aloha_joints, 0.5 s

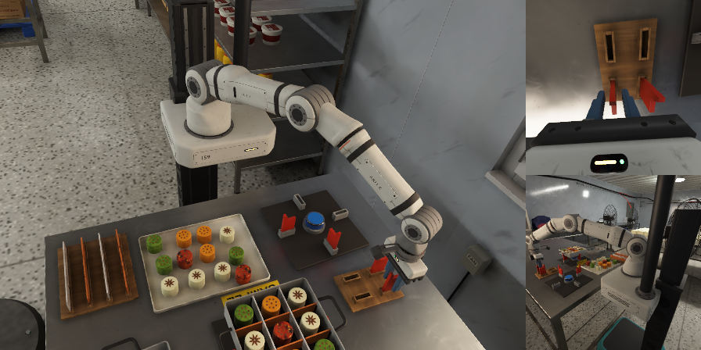R joints -24 70 46 0 64 115, 735 304 60, 0 1 -100, -100 2 0, 30. Torso joints 539. Base. Camera 1141 -291 933, -67 32 -67, 36 93 8
[-0.422, 1.222, 0.797, 0.004, 1.117, 2.009, 0.27, 0.539, 0.000, 0.000, 0.000]

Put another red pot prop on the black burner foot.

[-0.422, 1.223, 0.794, 0.005, 1.120, 2.009, 0.00, 0.539, 0.000, 0.000, 0.000]
